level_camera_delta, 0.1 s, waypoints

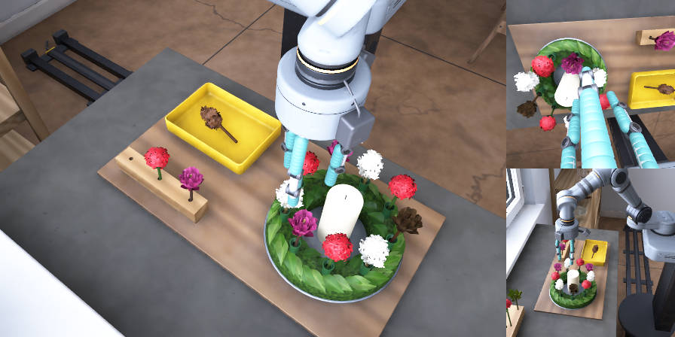R 79 499 350, 0 100 -1, -100 0 -3, 60. Camera 681, 1 81 59, 100 -1 0

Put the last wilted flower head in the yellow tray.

R568491479501476500500
